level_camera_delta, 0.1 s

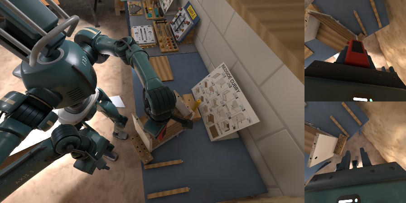R -158 567 90, 32 94 -12, -36 0 -93, 30. L 30 502 190, 3 100 1, -58 3 -81, 42. Base. Camera 1712, 1 85 53, 100 -1 0

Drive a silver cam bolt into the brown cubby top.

R500500500 L502467499500500499478 B500500500
